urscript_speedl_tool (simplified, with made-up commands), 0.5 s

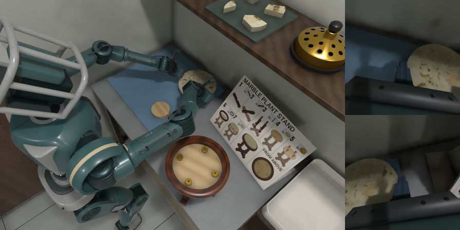R 200 1008 800, 59 72 38, 58 -5 -81, 0. L 60 1008 979, 52 70 48, 65 4 -76, 0. Base. Camera 1073, -1 83 56, 100 1 0

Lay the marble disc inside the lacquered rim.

right: speedl(in_tool([0.006, 0.008, -0.015, 0.00, 0.00, 0.00]), a=5)
right: rq_move(254)
left: speedl(in_tool([0.005, 0.007, -0.017, 0.00, 0.00, 0.00]), a=5)
left: rq_move(255)
set_base([0.000, 0.000, 0.000])
